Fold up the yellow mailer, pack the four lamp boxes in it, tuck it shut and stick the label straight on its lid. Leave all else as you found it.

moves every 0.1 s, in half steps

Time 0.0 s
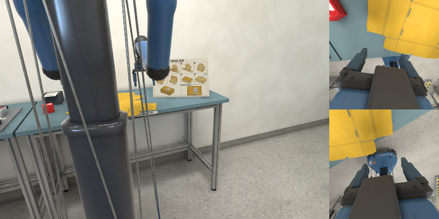C520 R470563538500600500600500505094e492528466 L363565545500600500600500505094e384524470

hold
B502502500
B506506499
B512512498
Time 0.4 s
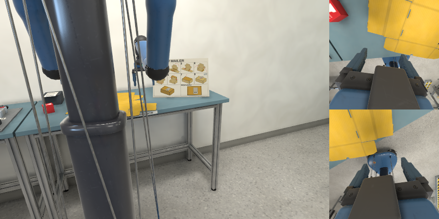C520 R469563539500600500600500505094e491528467 L363565546500600500600500505094e382525471

B519518498
B524524497
B528527497
B530530497
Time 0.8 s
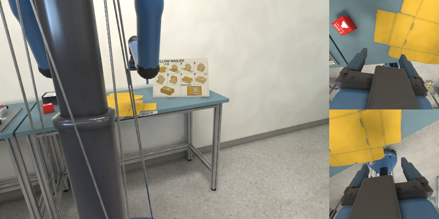C520 R458563550500600500600500504094e481528476 L351565558500600500600500504094e373525481

B531531496
B531531495
B530529496
B527526497
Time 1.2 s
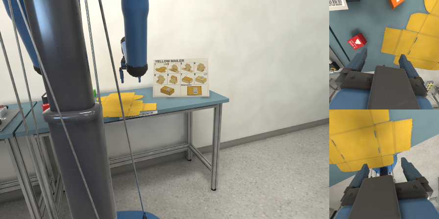C520 R445563563500600500600500502094e468528489 L339565573500600500600500503094e359524495

B523523497
B519519498
R502498497 B513513499
B507506499
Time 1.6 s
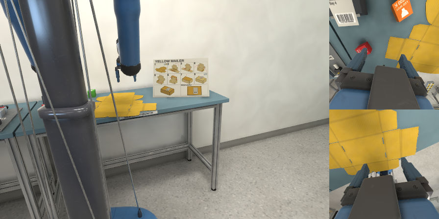C520 R438563571500600500600500502094e459528497 L332566581500600500600500502094e351524504

L505494494
hold
hold
hold
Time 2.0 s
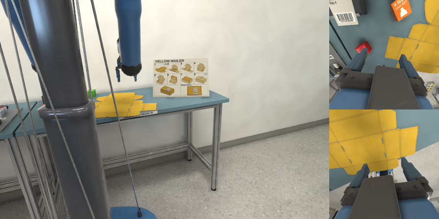C520 R439563570500600500600500502094e459528497 L333565580500600500600500502094e350524505

hold
hold
hold
hold
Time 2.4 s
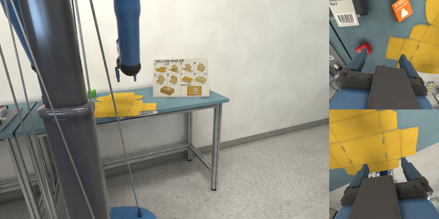C520 R438563571500600500600500502094e459528497 L332565581500600500600500502094e350525505

hold
R501500498
R500510500e500510500 L500510500e500510500
R499526502e500526500 L499528502e500526500
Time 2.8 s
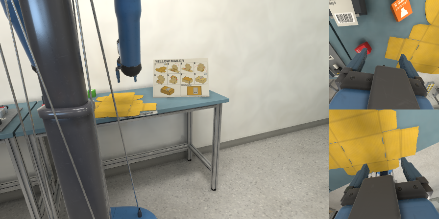C520 R439565570500600500600500502094e459529497 L333567580500600500600500502094e350525505

R499536502e500538500 L499538502e500538500
R500536500e500538500 L500536500e500538500
R501524498e500528500 L501524498e500528500
R501508498
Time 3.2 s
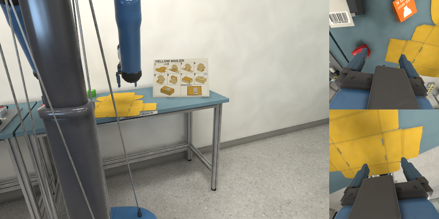C520 R439571571500600500600500502094e459537497 L333574581500600500600500502094e350533505

hold
hold
hold
hold
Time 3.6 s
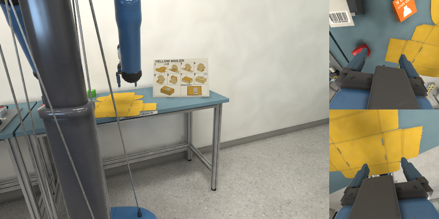C520 R439571570500600500600500502094e459537497 L333573580500600500600500502094e350533505

R494510485504514501460 L523508503499500494460
R487522464508530503460 L552516502501500488460
R481532447510546503460 L583524502501500483460
R475540432513558506500 L607530503500500477500
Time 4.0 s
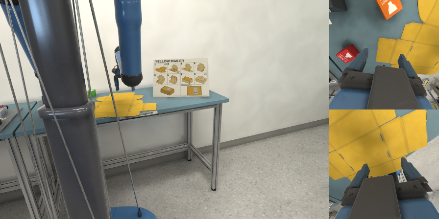C520 R435577562499600507597503474086e461539488 L347578581510599500599490502081e353534504

R472546422515566510460 L620536503501500473460
R472548419516570512460 L624538504501500470460
R469550420516572515460 L623538505501500470460
R469552420515572517460 L623536505502500471460
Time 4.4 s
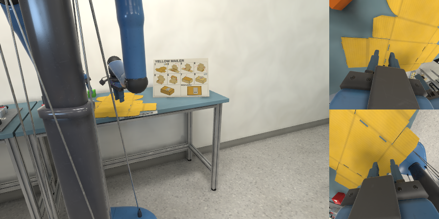C520 R429586546497598519574515434035e469542466 L370585582529596500596471502031e358534502

R469550417509572517465 L625536506502500471469
R472548417506570518500 L625536506501500470500
R473544421499566514500 L619534507501500473500
R474540426491560511500 L607530506501498476500
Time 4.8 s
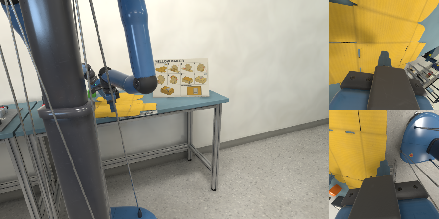C520 R423597527497597525528525407000e480540456 L398594583548588500588452502000e363534504

R479532443489546507500 L583524504500498480500
R485522460492532504500 L555514505501500486500
R492510478493516502500 L528506504502500491500
hold
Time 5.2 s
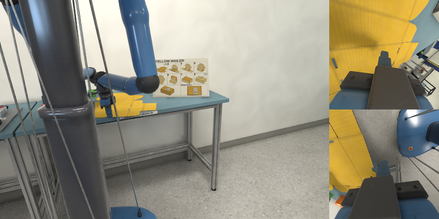C520 R420602518500598519502519402000e482540457 L411597584557582501582443502000e365532506

hold
R500500500500500500500
hold
L501504498
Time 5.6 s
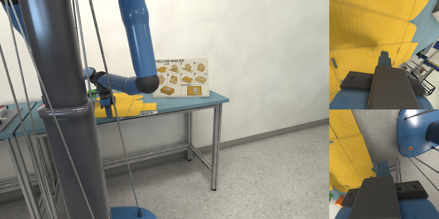C520 R420602518500598519502519402000e482540457 L411597584557582501582443502000e365533506

L500522497
L498538499
L498538499
L501528498
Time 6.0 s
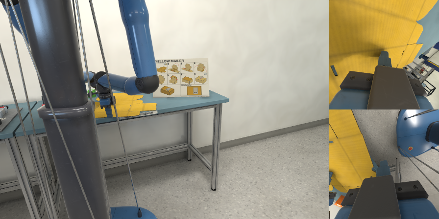C520 R420602518500598519502519402000e482540457 L411605584558582501582442502000e366532508

L506514492
L511508483
L516508477
L517508478
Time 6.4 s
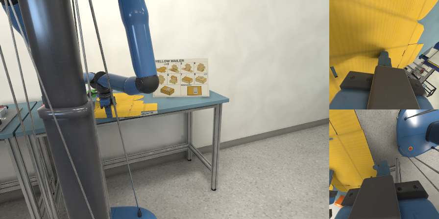C520 R419602518500598519502519402000e482540457 L412605582558582502582442502000e366533506

L512508484
hold
hold
hold
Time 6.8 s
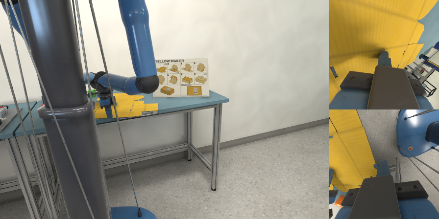C520 R420602518500598519502519402000e482540457 L414605580558582502582442502000e366533504

R509522505504500501500 L502514494
R516542512510498500500 L502520494
R516544525523498500500 L502522494
R510532539532498502500
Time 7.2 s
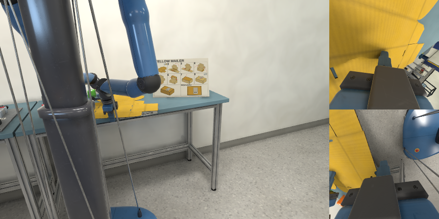C520 R422610522499595531503531405000e484539456 L414605580558581502581442501000e366533505

R504504537523500503500
R501476531
R499454527498500499500
R498440532491500498500
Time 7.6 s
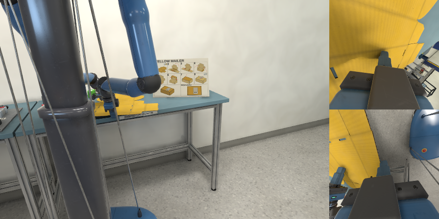C520 R423604527499594535503535406000e484539455 L414605581558581503581442501000e366533505

R497440546489500501500
R496446560489500501500
R504458569487500500500
R513474574486502499500
